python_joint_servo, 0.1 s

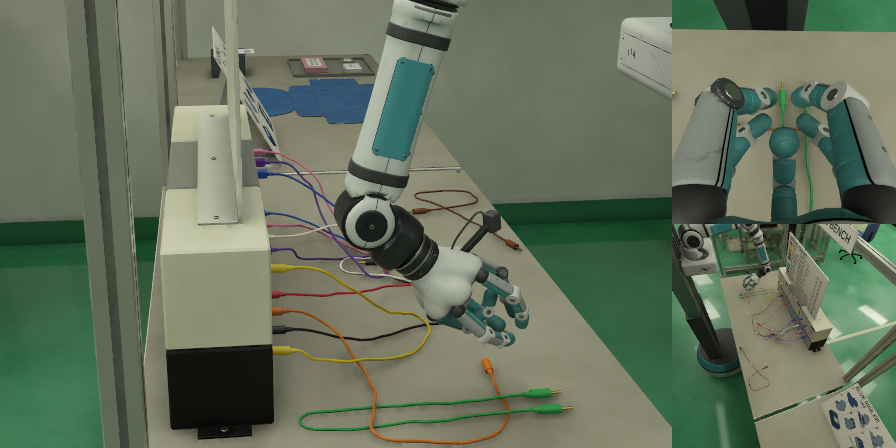R joints -10 74 90 7 65 -33, 362 82 115, -76 -2 -65, 51 60 -61, 28, tips 0 -25 146, 23 -8 147, 12 17 146, 13 -17 93, -20 -6 146. Torso joints 970. Base. Camera 733 1273 716, -11 -93 -35, -99 12 0
arm.servo_j([-0.174, 1.287, 1.577, 0.124, 1.133, -0.581])
arm.gripper.move(0.028)
arm.move_thumb(0.000, -0.025, 0.146)
arm.move_index(0.023, -0.008, 0.147)
arm.move_middle(0.012, 0.017, 0.146)
arm.move_ring(0.013, -0.017, 0.093)
arm.move_little(-0.020, -0.006, 0.146)
torso.move(0.970)
base.move(0.000, 0.000, 0.000)

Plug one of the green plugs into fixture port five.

arm.servo_j([-0.169, 1.353, 1.522, 0.120, 1.122, -0.584])
arm.move_ring(0.013, -0.017, 0.094)
